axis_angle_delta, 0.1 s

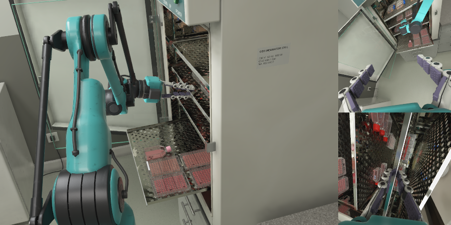R 598 -540 269, 0 -97 -24, 0 -24 97, 16. L 556 96 500, 36 -78 -52, -92 -22 -31, 116. Camera -443 -240 815, 85 -18 -50, -25 -97 -7

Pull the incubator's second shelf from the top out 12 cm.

right position: 0.0 4.1 -0.1; rotation: 0.99 0.14 0.04 1.3; gripper: 0.8
left position: 0.0 0.1 0.0; rotation: -0.88 -0.46 -0.10 0.1
